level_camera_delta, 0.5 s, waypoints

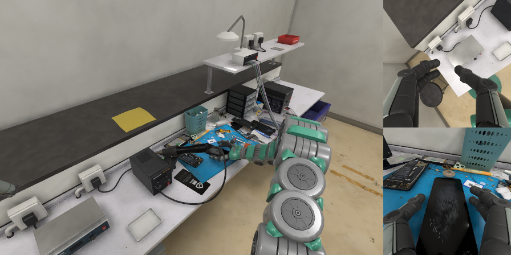R 135 728 813, -79 34 51, 50 -12 85, 86, tips 0 -52 146, 12 51 147, -12 51 147. L -454 391 292, -24 89 38, 97 23 6, 27, tips 0 23 146, 12 -21 147, -12 -21 147. Camera 748, 0 58 82, 100 0 0

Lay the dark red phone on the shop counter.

R500501500500500500481t500516500i500500500m500482500 L500500500500500500499t500500500i500500500m500501500
